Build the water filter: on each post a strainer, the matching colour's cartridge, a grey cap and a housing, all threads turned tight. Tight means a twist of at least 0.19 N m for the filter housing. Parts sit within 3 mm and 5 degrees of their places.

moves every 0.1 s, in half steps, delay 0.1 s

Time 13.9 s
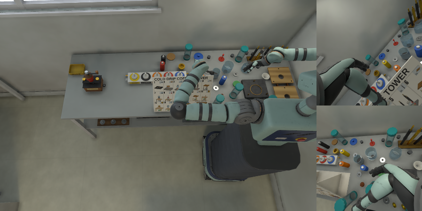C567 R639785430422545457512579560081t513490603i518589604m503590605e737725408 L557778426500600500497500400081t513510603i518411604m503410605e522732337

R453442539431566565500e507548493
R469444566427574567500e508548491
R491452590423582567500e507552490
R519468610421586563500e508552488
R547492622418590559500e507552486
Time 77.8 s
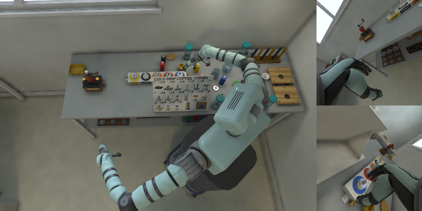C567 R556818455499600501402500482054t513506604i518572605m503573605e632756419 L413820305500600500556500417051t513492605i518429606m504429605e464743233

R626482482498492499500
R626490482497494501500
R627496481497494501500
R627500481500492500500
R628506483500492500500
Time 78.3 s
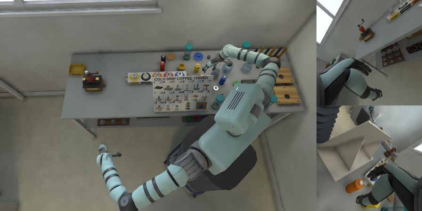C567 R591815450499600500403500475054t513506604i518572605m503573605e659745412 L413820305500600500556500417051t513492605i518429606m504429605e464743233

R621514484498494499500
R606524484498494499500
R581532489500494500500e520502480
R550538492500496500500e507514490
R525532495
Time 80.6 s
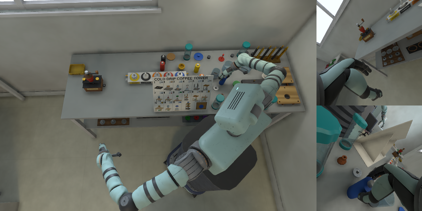C567 R620836446499600500405499469037t513515605i518564605m503565605e668752402 L413820305500600499556500417051t513492605i518429606m504429605e464743233

Rt500507499i500497499m500501499
Rt501513497i500494498m500500499
Rt501512498
R501494498i499492499m500496500
R501480498t501509499i499491499
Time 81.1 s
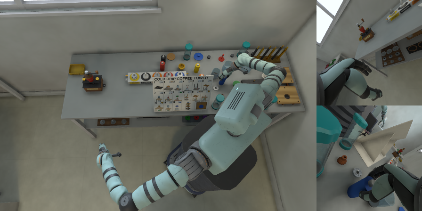C567 R620836446500600500405500469033t513518604i518563605m503564605e668752402 L413820305500600499556500417051t513492605i518429606m504429605e464743233

R501464498m500496499
R499446497500502500500
R496428499500506500500t501511498
R486408500500508500500t502513497i500492498
R475394502500508500500t502515496i500491498
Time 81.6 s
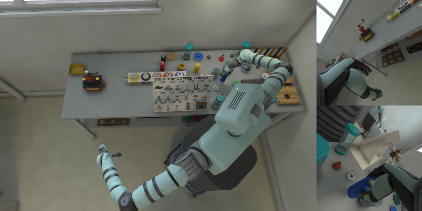C567 R619822446500600500404500472033t512517605i518562605m503562605e672743401 L413820305500600499556500417051t513492605i518429606m504429605e464743233

R456394505499510502500i500490498m501497499
R438404507499510502500t501514497
R417426510499510502500i499489498m500496499
R400450514500510500500
R392470515500510500500
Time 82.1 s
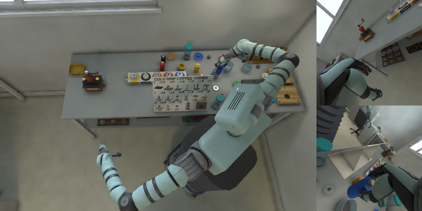C567 R602798448500600500402500482032t513518604i518563605m503563605e671727405 L413820305500600499556500417051t513492605i518429606m504429605e464743233

R389484516499510502500
R386492516499510502500
R385496515502510501500
R386500514502510501500
R388504515502510501500
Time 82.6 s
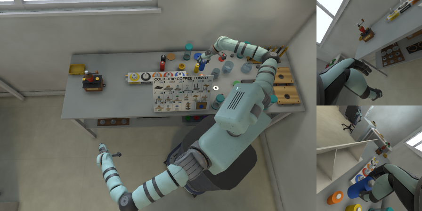C567 R570796453500600500400500491032t513518604i518562605m503563605e654739416 L413820305500600499556499417051t513492605i518429606m504429605e464743233

R389512516502512501500
R392522515501512503500
R407536511501510503500
R428550508502508501500
R459552504502506501500
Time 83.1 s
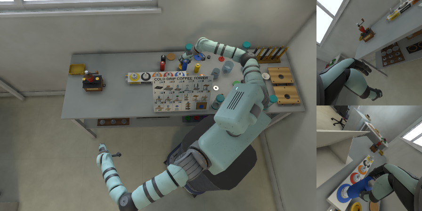C567 R541803457500600499400500500032t513518604i518562605m503563605e629749423 L413820305500600499556499417051t513492605i518429606m504429605e464743233

R484546502502506501500
R498528499
hold
hold
R503498499
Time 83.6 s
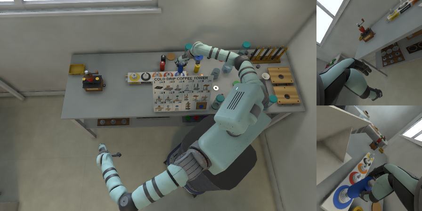C567 R537811458500600500400500503032t513518604i518562605m503563605e622755422 L413820305500600500556500417051t513492605i518429606m504429605e464743233

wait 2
R506500499t503524493i499483496m501493498
R508502498501500503500t505535486i499475492m501488497
R508504498t505536485
R506508499501500503500t505537484i499474491m500487496
R501508498
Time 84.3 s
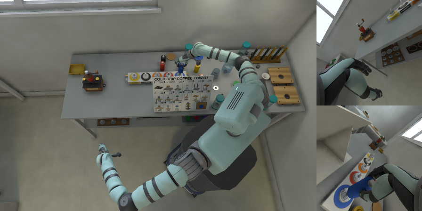C567 R538812458499600500400499504031t513518604i518562605m503562605e623755421 L413820305500600500556500417051t513492605i518429606m504429605e464743233

R501508498
R503508499
R503506499
R503506499
R501508498
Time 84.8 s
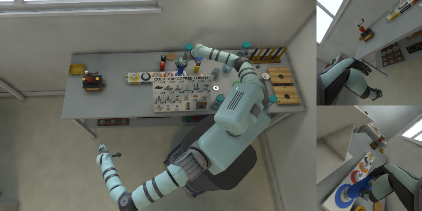C567 R538815458498600500400498504031t513519604i518562605m502561605e622757421 L413820305500600500556500417051t513492605i518429606m504429605e464743233

R501508498
R503512499
R503516499
R503520499
R504520501
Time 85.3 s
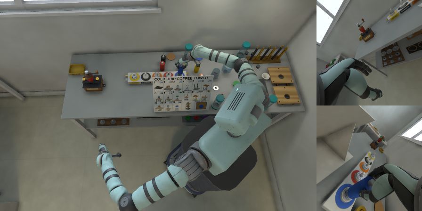C567 R538816458497600501400497504030t513519604i517562605m502561605e621758420 L413820305500600500556500417051t513492605i518429606m504429605e464743233

R504520501
R504522501
R504522501
R503522499t503537484
R503522499
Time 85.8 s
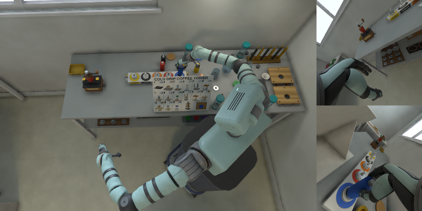C567 R538819458498600501400497504030t513519604i517562605m502561605e620760420 L413820305500600500556500417051t513492605i518429606m504429605e464743233

R506522499
R506520499
R504518501
hold
hold
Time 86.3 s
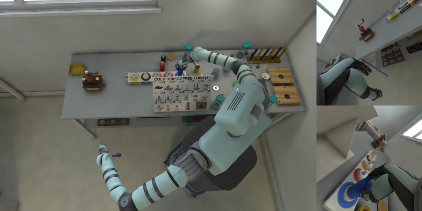C567 R538822458497600501400497504030t513519604i517562605m502561605e619761419 L413820305500600500556500417051t513492605i518429606m504429605e464743233

R504502498t503534486i499476492m502488496
R504494498t502530489i499479494m502490497
R503492499t502527491i500481495m501491497
Rt502525492i500482495
R504494498t502523493i500483496m501492498
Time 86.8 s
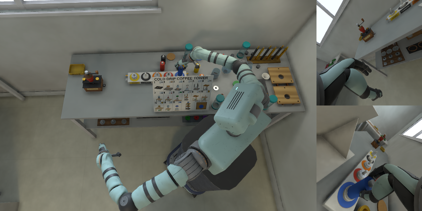C567 R538822458498600500400498504031t512519604i517562605m503562605e620761419 L413820305500600499556499417051t513492605i518429606m504429605e464743233

Rt502522494
Rt501516496i499488497m501494498
R503496499t500506499i499496499m500498499
R503498499t500500499i500501500m499500500
Rt500499500i500501500m499501500
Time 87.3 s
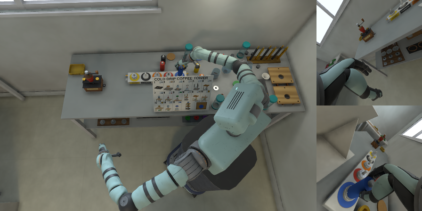C567 R538821458498600500400498504032t512517604i518562605m504562605e620761419 L413820305500600499556500417051t513492605i518429606m504429605e464743233

Rt500499500i500502500m500502500
Rt500498500i500502500m500502500
Rt500494500i500506500m500506500
Rt501490500i500509500m500509500
R501494498t501492500i500506500m500507500
R501478498t501496500i500502500m501502500
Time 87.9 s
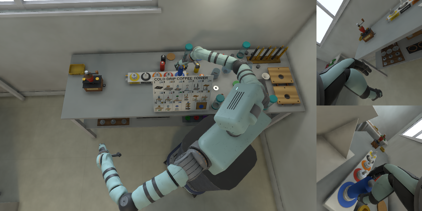C567 R538821458498600500400498503049t512509604i518571605m503571605e620761419 L413820305500600500556500417051t513492605i518429606m504429605e464743233

R503458499t500498500i500501500m501501500
R507444500t500498500i500502500m500502500
R519438503t500498500m500502500
R553450513
R588468522
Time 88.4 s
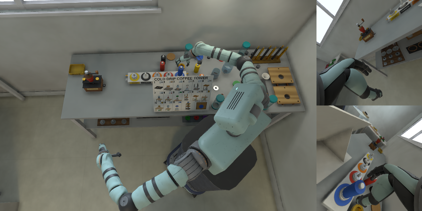C567 R541809459498600501400498503056t513505604i518574605m503574605e625755421 L413820305500600500556500417051t513492605i518429606m504429605e464743233

R608486518e578474491
R615496511
R615498499498494499500
R612498485498484499500
R609498469498472499500
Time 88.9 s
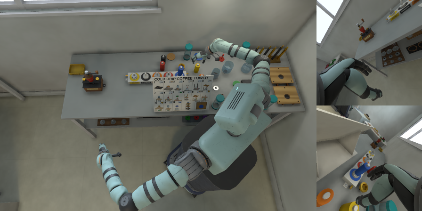C567 R568806462498600501400498502057t513505604i518574605m503574605e646748418 L413820305500600500556500417051t513492605i518429606m504429605e464743233

R603502455499462497500
R597512444499458497500
R589524434498460499500
R577542431498464499500
R564560432498468499500
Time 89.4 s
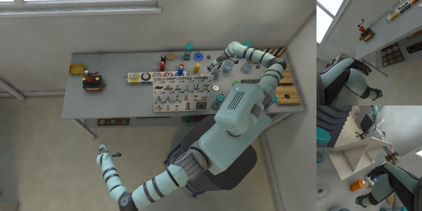C567 R595809449499600500405499469057t513505604i518574605m503574605e664743408 L413820305500600500556500417051t513492605i518429606m504429605e464743233

R548580441498474499500
R533592453499480497500e502546482
R522592467499488497500e492552487
R513584480500494500500e484556487
R507568490500496500500
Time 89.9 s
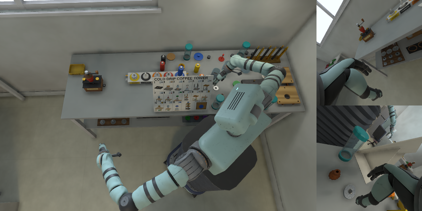C567 R607832434500600500414500449057t513505604i518574605m503574605e667752402 L413820305500600500556500417051t513492605i518429606m504429605e464743233

R503548495
R502524497
R501504498
hold
hold
R501516498
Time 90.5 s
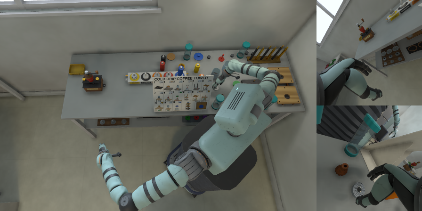C567 R608844433500600499415500447057t513505604i518574605m503574605e664761400 L413820305500600499556500417051t513492605i518429606m504429605e464743233

R501534498t500503500i500498500m500497500
R502534501t500504500m500499500
R502530501t500508500i500495500m500498500
R501520498t500504500m500496500
R501508498t500508500i500492500m500490500
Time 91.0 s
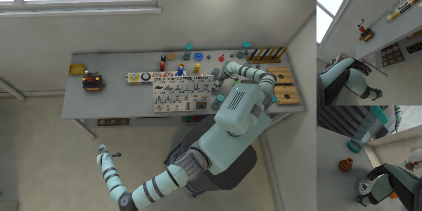C567 R608851433500600499415499447051t513509604i518572605m503572605e660767400 L413820305500600499556500417051t513492605i518429606m504429605e464743233

Rt500510500i500488500m500488500
Rt500502500i500499500m500499500
Rt501508499i500495499m500499499
Rt501513498i499493499m500498499
Rt501515497i499491498
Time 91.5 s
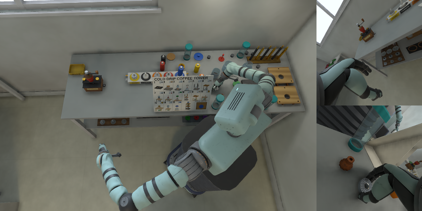C567 R608852433500600500415500448038t513514604i518564605m503565605e660767399 L413820305500600500556500417051t513492605i518429606m504429605e464743233

R501498498t501515497i499490498m500496499
R501486498i500489498m500495499
R501468498t501511498i500491499
R501444498t500509499i500493499m500496500
R502424501500502500500m500497500
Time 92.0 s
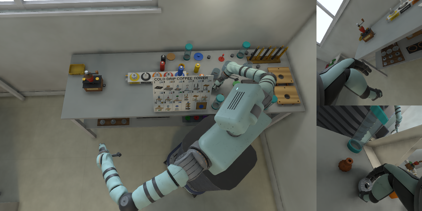C567 R608849433500600500415500448034t513517604i518563605m503564605e661765400 L413820305500600499556499417051t513492605i518429606m504429605e464743233

R502402501500504500500t500511498
R501386503500506500500t501513498i499492499m500496499e536412511
R499378509499510502500t501514497i499491498e527406513
R496380514499516502500t501515497i499490498m501495499e522406507
R493396522499526502500
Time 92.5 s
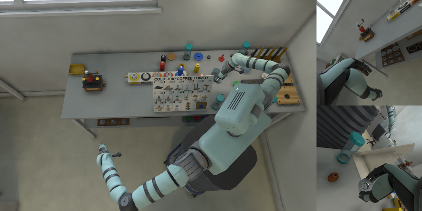C567 R608822435500600501412501452034t512517604i518563605m503564605e671744402 L413820305500600499556500417051t513492605i518429606m504429605e464743233

R492418526499532502500
R495448526499530502500
R496476521500524500500
R498490511500514500500
R501496503t501512498i500492499m500496499
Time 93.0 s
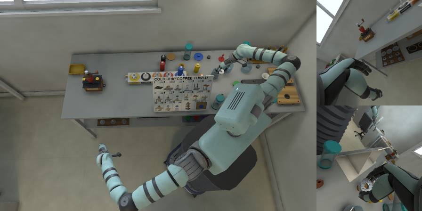C567 R606804441500600500403500476034t512517604i518563605m504564605e673729402 L413820305500600500556500417051t513492605i518429606m504429605e464743233

Rt501510498i500493499m500497499
hold
hold
B503503500
B508509500
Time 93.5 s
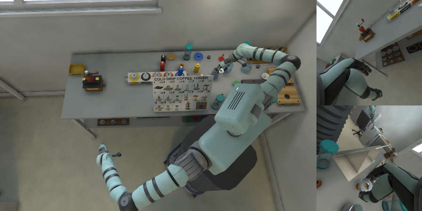C567 R606804442500600500402500478034t513516604i518563605m504564605e673728402 L413820305500600499556500417051t513492605i518429606m504429605e464743233

B513516500
B519522500
B524528500
B528534500
B532539500
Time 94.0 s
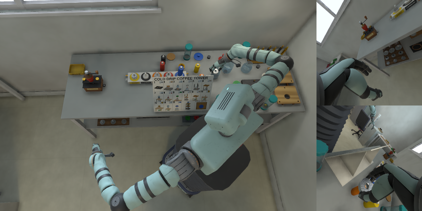C567 R593804441500600500402500478034t513516604i518563605m504564605e660728402 L401820305500600500556500417051t513492605i518429606m504429605e451743233

B536543500
B539546500
B541548499
B543551499
B544552500
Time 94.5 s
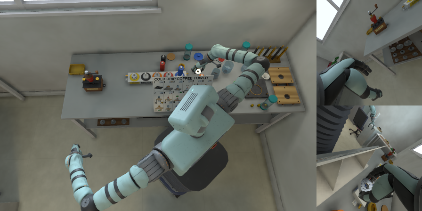C567 R561804440500600500402500478034t513516604i518563605m504564605e628728401 L369820304500600499556500417051t513492605i518429606m504429605e420743232

B544552500
B544552500
B543551500
B540548500
B538545500
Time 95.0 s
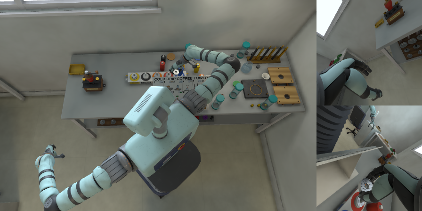C567 R527804440500600500402500478034t513516604i518563605m504564605e590728400 L334820303500600499556499417051t513492605i518429606m504429605e381743231

B535541500
B531537499
B527532499
B522526500
B517520500
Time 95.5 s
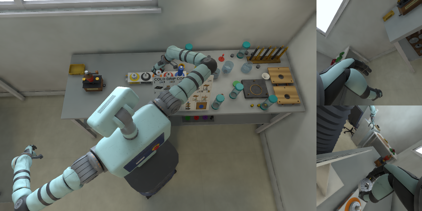C567 R496804439500600500402500478034t513516604i518563605m504564605e562728399 L303820303500600500556499417051t513492605i518429606m504429605e352743231

B512514500
B507508500
hold
hold
hold
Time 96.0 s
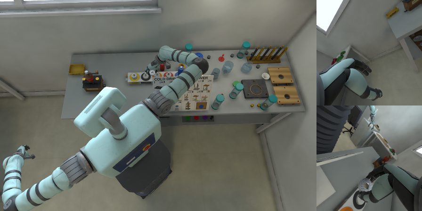C567 R485804438500600500402500478034t513516604i518563605m504564605e553728399 L292820303500600500556499417051t513492605i518429606m504429605e343743230

hold
hold
hold
hold
hold
